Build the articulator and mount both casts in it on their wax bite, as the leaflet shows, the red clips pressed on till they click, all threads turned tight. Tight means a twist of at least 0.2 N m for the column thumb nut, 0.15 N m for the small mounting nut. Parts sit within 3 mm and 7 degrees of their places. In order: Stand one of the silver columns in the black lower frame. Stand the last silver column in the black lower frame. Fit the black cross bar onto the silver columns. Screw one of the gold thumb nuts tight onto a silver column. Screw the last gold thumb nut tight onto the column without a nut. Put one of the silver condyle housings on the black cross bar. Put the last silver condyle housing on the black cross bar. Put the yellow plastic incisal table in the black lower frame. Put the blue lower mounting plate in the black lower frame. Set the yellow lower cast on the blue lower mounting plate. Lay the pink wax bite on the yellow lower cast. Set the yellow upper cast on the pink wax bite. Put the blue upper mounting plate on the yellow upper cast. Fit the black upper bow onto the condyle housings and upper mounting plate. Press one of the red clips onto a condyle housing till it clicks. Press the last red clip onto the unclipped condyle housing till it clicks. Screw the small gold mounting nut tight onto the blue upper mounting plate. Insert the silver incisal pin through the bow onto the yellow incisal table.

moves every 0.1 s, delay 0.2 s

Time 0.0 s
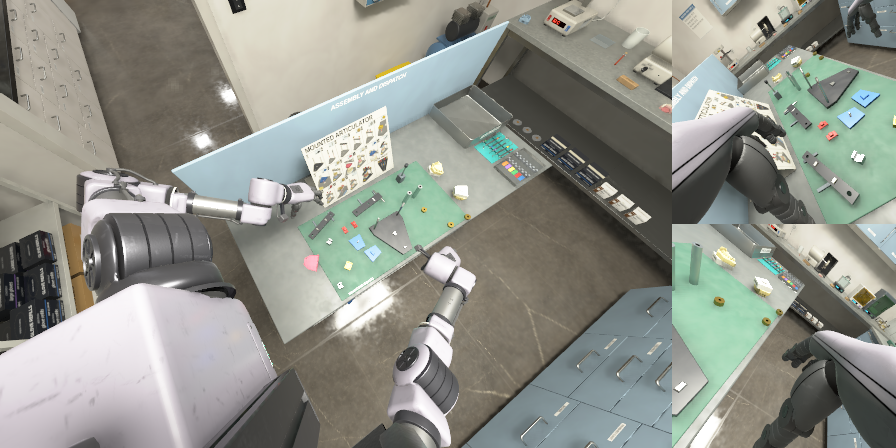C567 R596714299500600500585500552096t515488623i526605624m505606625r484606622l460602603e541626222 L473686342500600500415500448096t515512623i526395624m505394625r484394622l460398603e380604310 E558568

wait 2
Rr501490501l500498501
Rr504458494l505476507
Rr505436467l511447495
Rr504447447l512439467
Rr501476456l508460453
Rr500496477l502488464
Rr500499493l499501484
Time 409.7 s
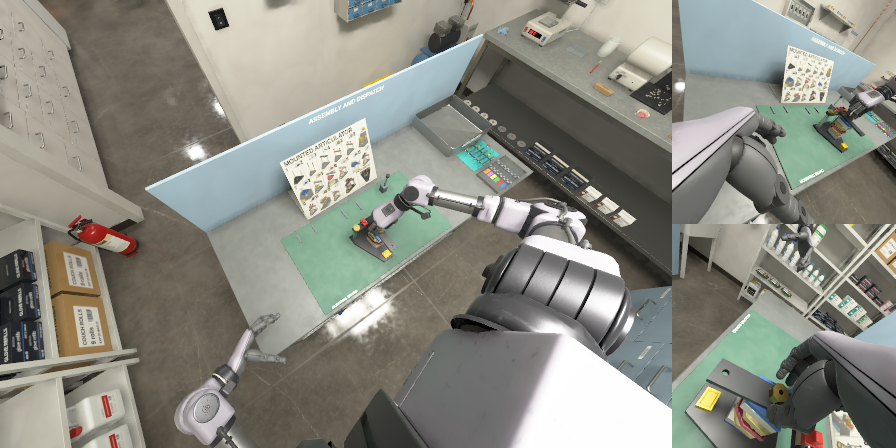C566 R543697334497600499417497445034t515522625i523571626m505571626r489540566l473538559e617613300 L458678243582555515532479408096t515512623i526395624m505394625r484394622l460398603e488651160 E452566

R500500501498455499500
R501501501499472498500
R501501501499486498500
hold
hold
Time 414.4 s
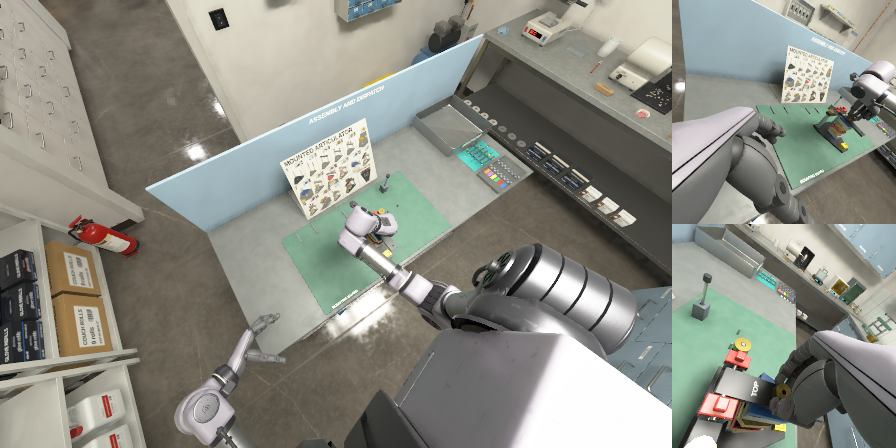C566 R543699335503600501595497531016t515531624i522561625m505562625r488543555l472541551e566652261 L458678243582555515532479407096t515512623i526395624m505394625r484394622l460398603e488651160 E452566

Rt502509497i500496499m500495498
Rt500504499i500498499m500498499
Rt499500500i500500499m500500499
Ri500501500m500501500
Rt500499500i500501500m500501500
Ri500501500m500501500
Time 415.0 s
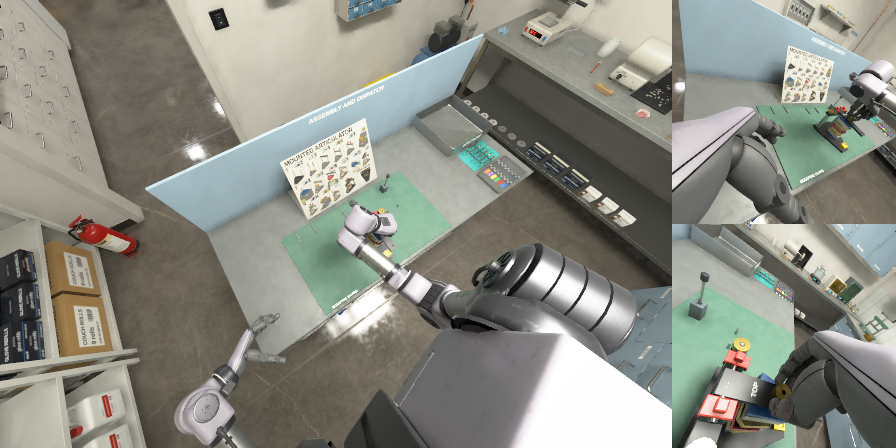C566 R543698335504600501595496531017t515530624i522561625m505563625r488543555l472541551e566652261 L458678243582555515532479407096t515512623i526395624m505394625r484394622l460398603e488651160 E452566

Rt500498500i500503500m500503500
Rt500494500i501507500m500506500r500499503l500499502
Rt500493500i501507500m500506500r500498506l500499504
Rt500496500r500497507l500499504
Rr500498506l500499505
Rr500499505l500499504
Rr500500503l500499504
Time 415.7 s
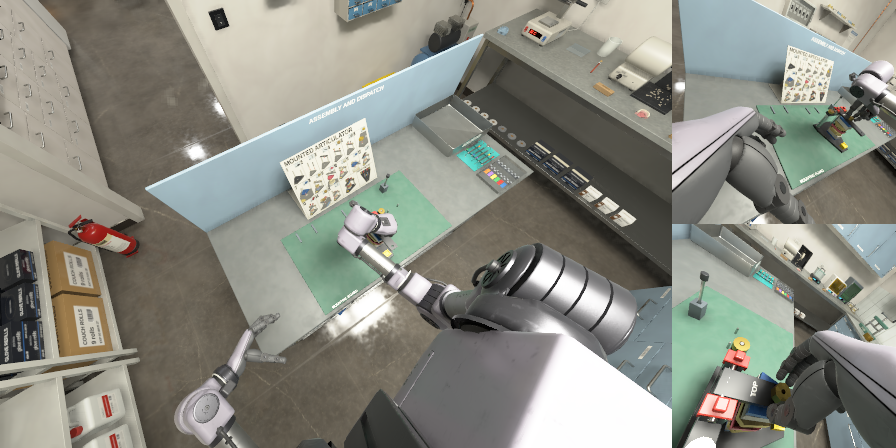C566 R543699335504600501595496531033t515522624i523570625m505570625r489541561l472540554e566652261 L458678243582555515532479407096t515512623i526395624m505394625r484394622l460398603e488651160 E452566

Rl500499502
hold
R500500500500493500500r500500501l500499501
R500500500500482500500
R500500498500465500500
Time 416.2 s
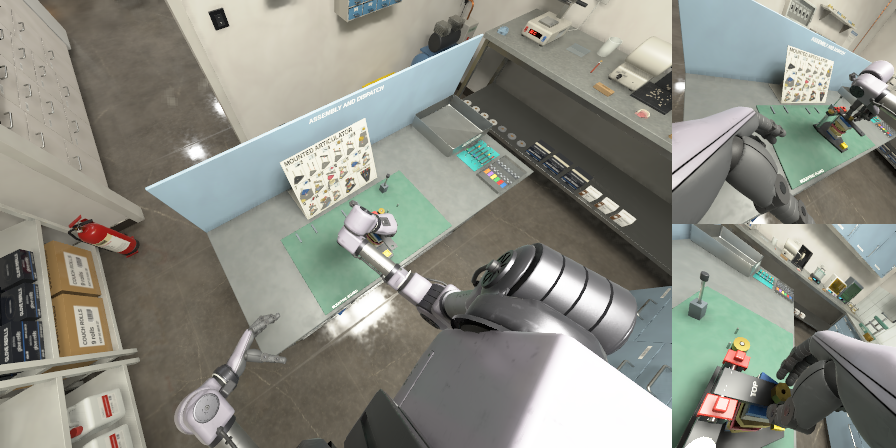C566 R543699335504600501595496532033t515523624i523570625m505571625r489540565l473538559e566652261 L458678243582555515532479407096t515512623i526395624m505394625r484394622l460398603e488651160 E452566

R500498498500449500500
R501498498501441500500
R501499498501438501500
R500500498500438501500
R501499498500438501500
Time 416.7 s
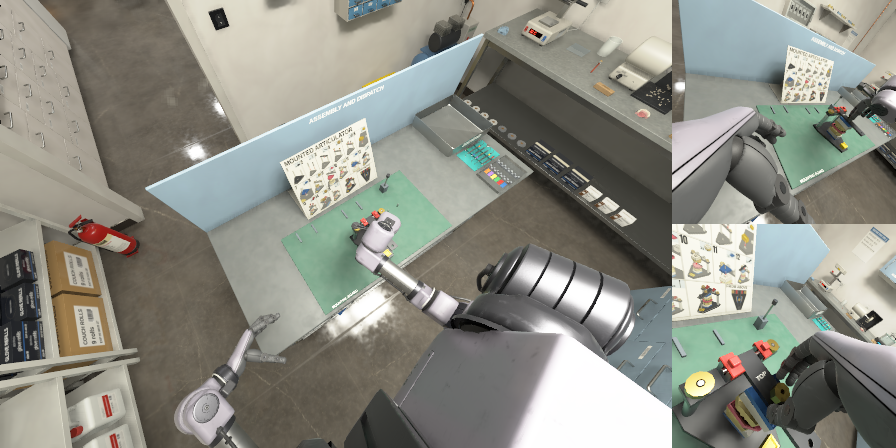C566 R543698334503600503546496589033t515523624i523570625m505571625r489540566l473537560e580649249 L458678243582555515531479407096t515512623i526395624m505394625r484394622l460398603e487651160 E452566

R502498500500438501500
R502498501500439502500
R501498502500444502500
R501499502499449502500
R500499501499452501500
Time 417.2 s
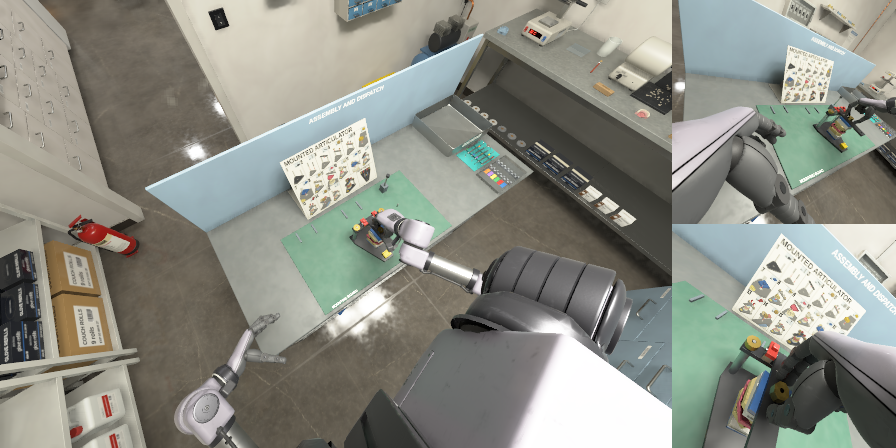C566 R543698334499600503443497582033t515523624i523570625m505571625r489540566l473537560e615631259 L458678243582555515532479407096t515512623i526395624m505394625r484394622l460398603e487651160 E452566

R499497501499455501500
R498497500499459501500
R498497500499460500500
R499498500499457500500
R499498500499456500500
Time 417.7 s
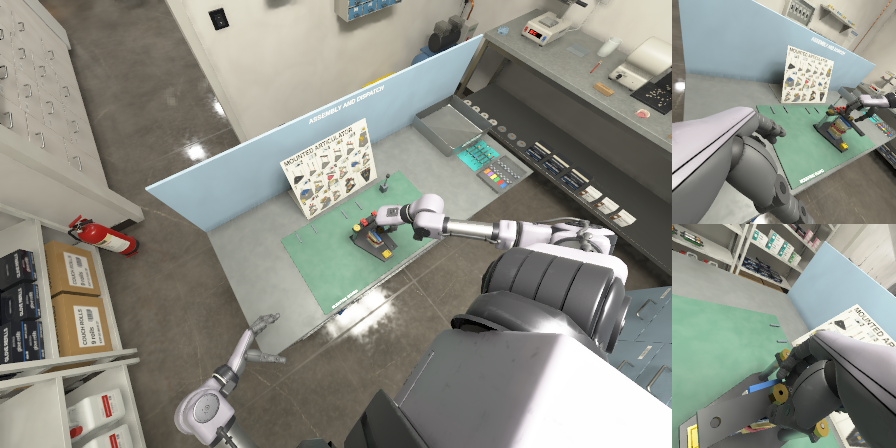C566 R543698334497600501401496515033t515523624i523570625m505571625r489540566l473537560e626611288 L458678243582555515532479407096t515512623i526395624m505394625r484394622l460398603e488651160 E452566

R500499500499453500500
R501500500498446500500
R501500501498440500500
R500500502499439500500
R500500501499447499500
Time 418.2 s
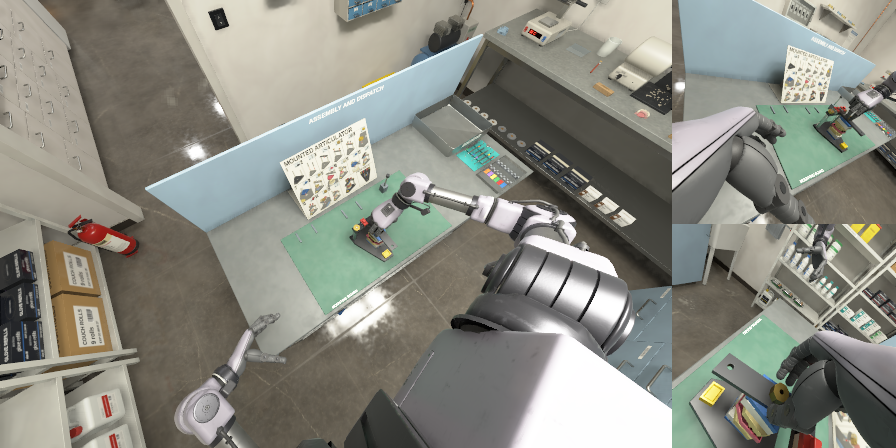C566 R543698334497600499418497443033t515523624i523570625m505571625r489540566l473537560e615616300 L458678243582555515532479408096t515512623i526395624m505394625r484394622l460398603e488651160 E452566

R500500501499462498500
R500501501499478498500
R500501501499490499500
R500500500
hold
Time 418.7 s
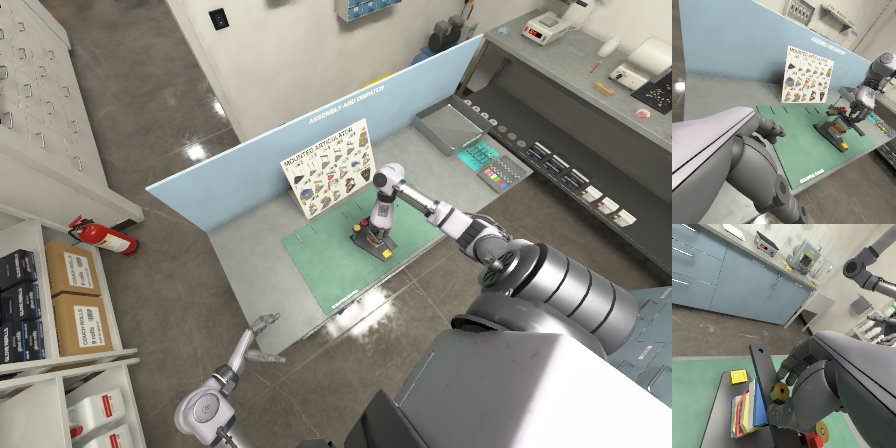C566 R543698335499600496485496401033t515523624i523570625m505571625r489540566l473537560e592634299 L458678243582555515532479407096t515512623i526395624m505394625r484394622l460398603e488651160 E452566

hold
Rt500504500i500498500m500496500
Rt500507500i499495500m500493500
Rt500510500i499491500m500490500
Rt500505500i499491500m500495500
Rt500504500i500496500
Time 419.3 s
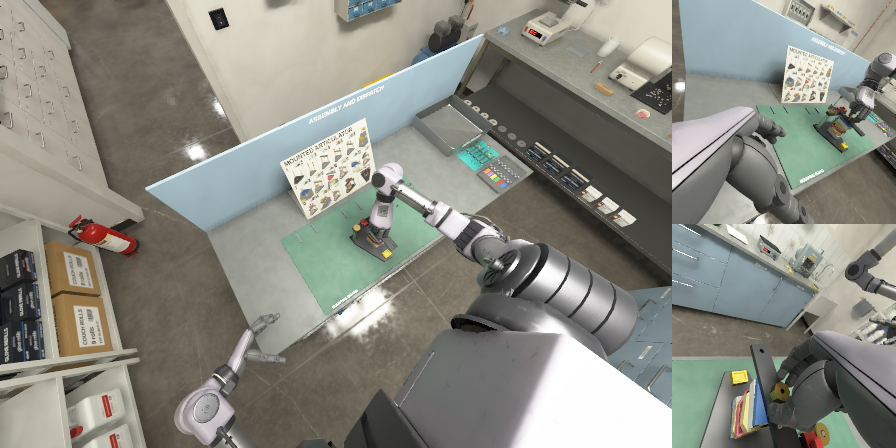C566 R543698335499600496486496401028t515526624i522569625m505567625r489540566l473537560e590634299 L458678243582555515532479407096t515512623i526395624m505394625r484394622l460398603e488651160 E452566

Rt500504499i500500499m500498499
Rt501511497i500498499m500495498r500500498l500500498
Rt502515495i500494498m500492497r500500497
Rl500500497
Rt501514496i499492498m500491497r500500497
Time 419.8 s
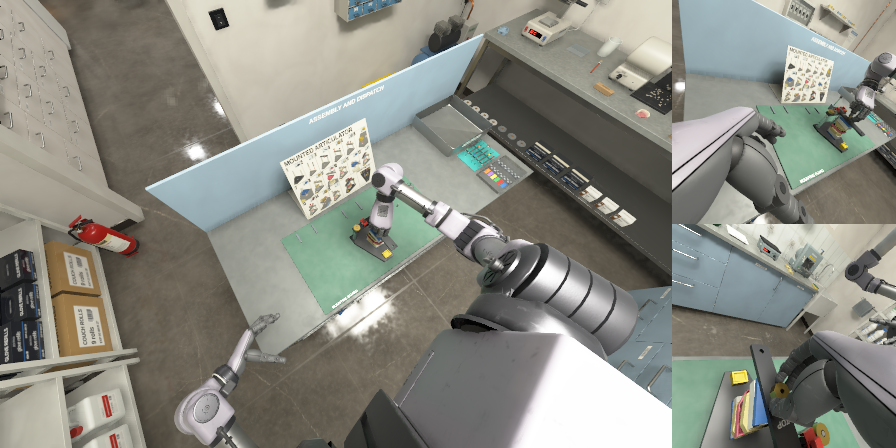C566 R543698335499600496486496401018t515531624i522565625m505563626r489540565l473537559e590634299 L458678243582555515532479407096t515512623i526395624m505394625r484394622l460398603e488651160 E452566

Rr500500497l500500498
Rl500500498
R500500500500505500500t502515495m500491496r500500497l500500498
R501501500500513500500t502516495i499492498l500500498
R501501500501528500500r500501497l500501498
R501500499501545500500t502517495l500501498
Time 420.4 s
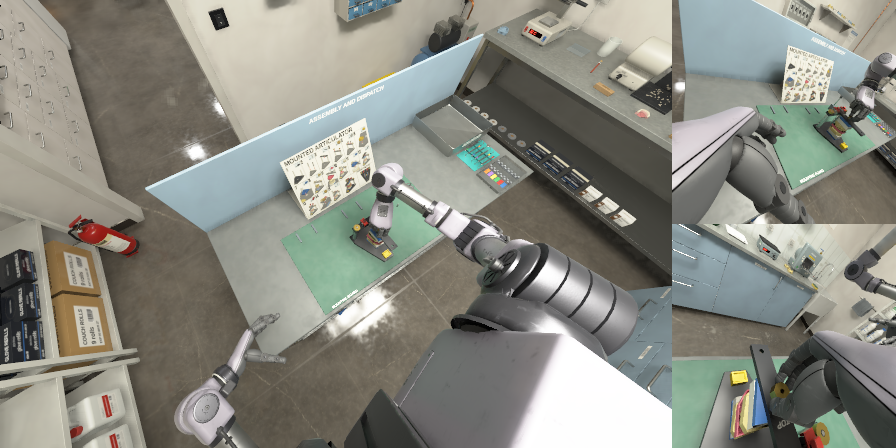C566 R543698335499600496484496401017t515531624i522563625m505562626r489540561l473537555e591634299 L458678243582555515532479407096t515512623i526395624m505394625r484394622l460398603e488651160 E452566

R501500498500556500500r500501498l500501498
R500499497500560501500
R499499497500558501500
R498498497500551501500r500501499l500501499
R497497497500544501500
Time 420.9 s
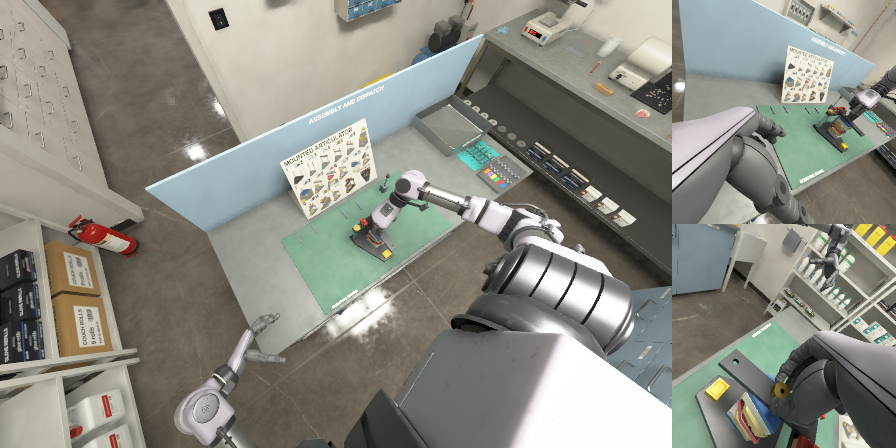C566 R543698334498600498419498441017t514531624i522563625m505562625r488541557l473538552e614617300 L458678243582555515532479407096t515512623i526395624m505394625r484394622l460398603e487651160 E452566

R497497498501542501500
R499499499501542502500
R500500500501542502500
R501501500501544501500
R500501500501547500500
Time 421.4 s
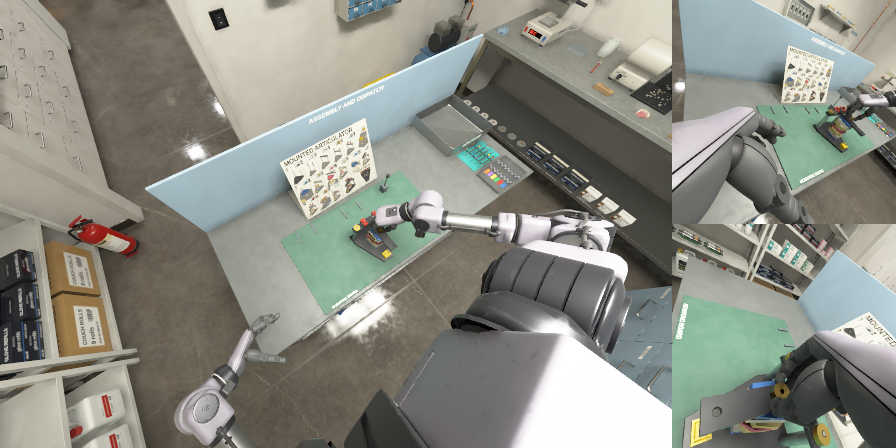C566 R543698334498600500401498512017t514531624i522563625m505562625r488542556l472539551e626610289 L458678243582555515532479407096t515512623i526395624m505394625r484394622l460398603e487651160 E452566

R500501500501550500500
R499501500501556500500
R498501499502559499500
R497501498501561499500
R498501499501562499500
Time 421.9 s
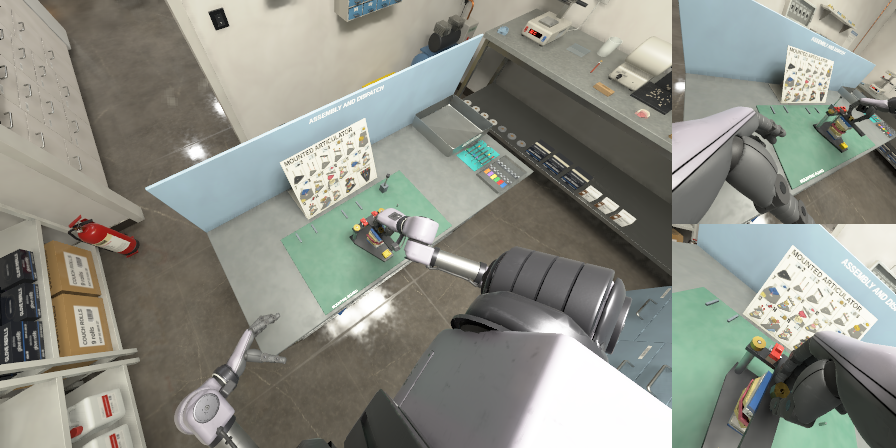C566 R543698334498600502450497587017t514531624i522563625m505562625r488542556l472539551e616630260 L458678243582555515532479408096t515512623i526395624m505394625r484394622l460398603e488651160 E452566

R499500500500562499500
R498500500500562499500
R499500501500561499500t504517494i499492497r500501499l500501499
R500501502500557498500
R500501502499543498500
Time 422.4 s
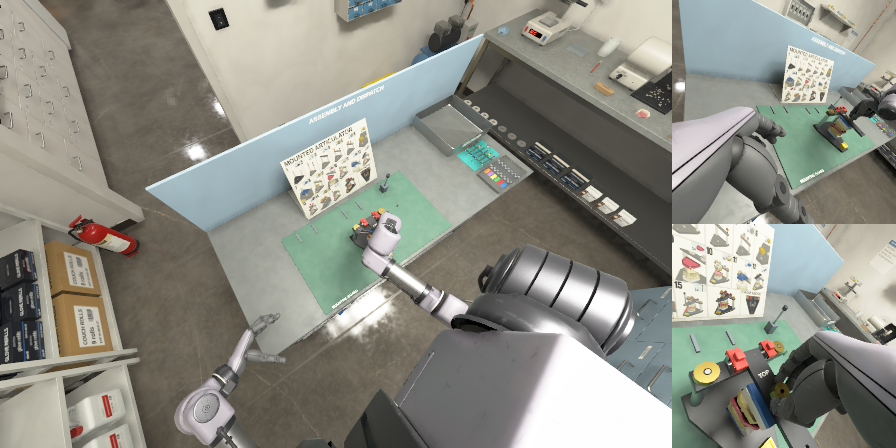C566 R543698334501600503553497585017t514531624i522563625m505562625r488542556l472539551e582648248 L458678243582555515532479408096t515512623i526395624m505394625r484394622l460398603e488651160 E452566

R500501501499527499500
R501501500499513499500t502516495m500492497
hold
hold
Rt501515496
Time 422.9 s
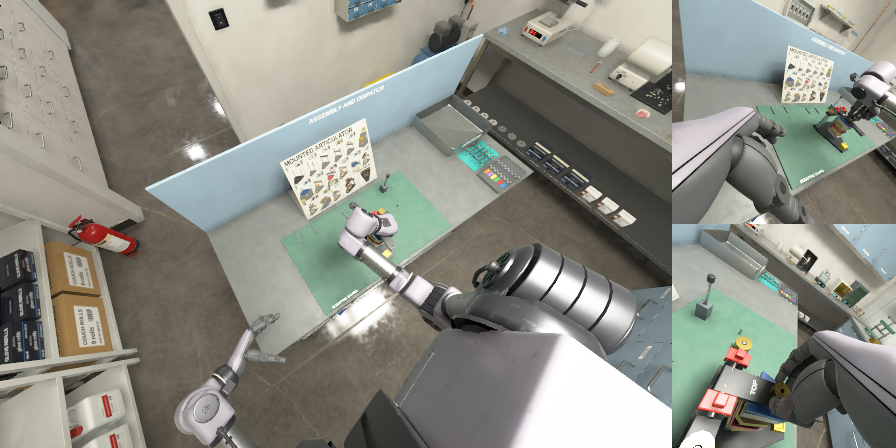C566 R543699335503600501594496535016t516531624i522563625m505562625r488543555l472540550e567652260 L458678243582555515532479407096t515512623i526395624m505394625r484394622l460398603e488651160 E452566

Rt500507498i500497499m500497499
Rt501500500i500501500m500501500
Rt500499500
Ri500501500m500501500
Ri500501500m500501500
Rt500499500i500502500m500502500
Rt500494500i501505500m500507500r500499502l500499501
Rt500492500i501506500m500507500r500499505l500499504
Rt499495500i500504500r500499505l500499505
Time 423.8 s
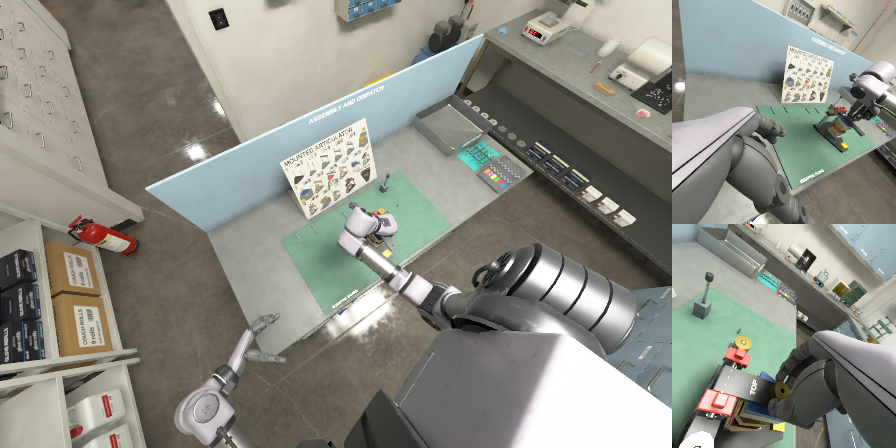C566 R543699334504600501594496534022t516529624i522566625m505565625r488543555l472540550e566652260 L458678243582555515532479407096t515512623i526395624m505394625r484394622l460398603e488651160 E452566

Rr500499505l500499505
Rr500499505l500499504
Rr500499505l500499504
Rr500499504l500499503
hold
